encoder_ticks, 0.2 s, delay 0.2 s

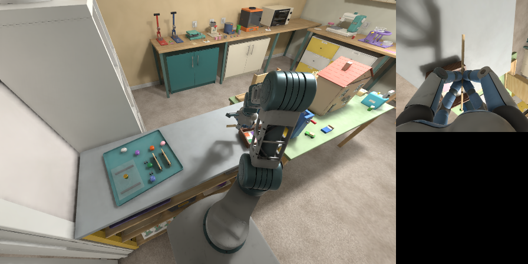R joints 64 -32 10 127 3 21 35, 461 -374 928, 28 -24 -93, 32 -89 32, 6, tips 0 -11 156, 14 0 156, 0 14 156, -12 0 156. Torso joints 594. Base. Head -25 49. Camera 11 130 1564, 60 -28 -75, -43 -91 0
2778,1680,2165,3494,2084,2290,2447,6,0,-11,156,14,0,156,0,14,156,-12,0,156,594,0,0,2048,1762,2601

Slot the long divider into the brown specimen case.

2835,1778,2365,3196,2056,2567,2201,0,-1,6,145,-11,1,140,-2,-8,142,9,1,143,595,0,0,2048,1762,2601
